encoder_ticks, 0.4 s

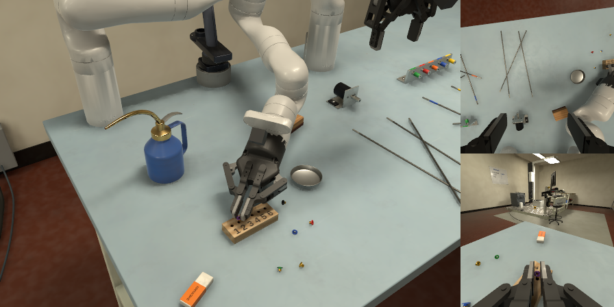R joints 94 97 73 101 -21 38 -89, 532 -179 46, 63 -70 -32, -74 -67 2, 9. L joints 2 21 -26 91 10 70 150, 460 176 266, 0 0 -100, 0 -100 0, 85. Camera 992 -425 577, -71 34 -62, 44 90 0
3121,3146,2882,3198,1807,2475,1031,9,2074,2285,1752,3085,2157,2847,3753,85

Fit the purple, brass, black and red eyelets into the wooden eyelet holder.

3124,3152,2879,3197,1804,2476,1027,6,2074,2285,1752,3085,2157,2847,3753,85
